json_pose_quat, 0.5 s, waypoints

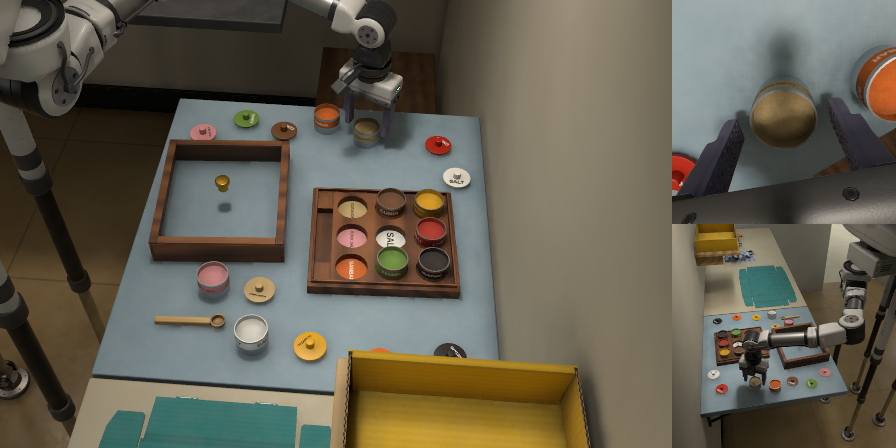R 777 152 46, 0 -1 -100, -81 59 0, 70. Base. Camera 573 -955 1026, 9 65 -75, 99 -11 2
{"arm": {"position": [0.777, 0.152, 0.046], "rotation": [0.003, 0.454, -0.891, 0.002], "gripper": 0.070}, "base": [0.000, 0.000, 0.000]}

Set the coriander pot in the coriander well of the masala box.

{"arm": {"position": [0.777, 0.152, 0.034], "rotation": [0.001, 0.454, -0.891, 0.001], "gripper": 0.042}, "base": [-0.001, 0.000, 0.000]}
